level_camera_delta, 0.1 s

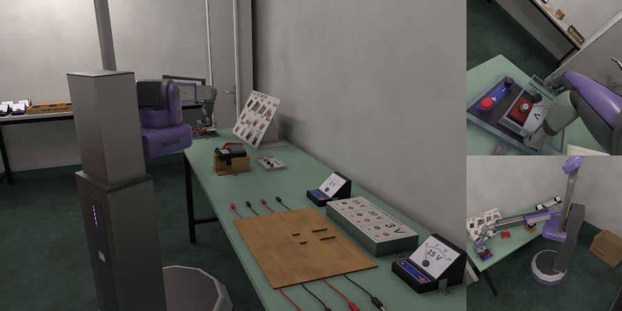R -192 518 2317, 0 100 0, -27 0 96, 93, tips 15 -14 121, 22 105 118, 4 103 123, -12 104 119, -28 97 101. Base. Camera 606, -1 31 95, 100 4 0

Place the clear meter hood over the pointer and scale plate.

R500503500500500500495t498509501i500490503m501492501r500495501l500500500 B500500500
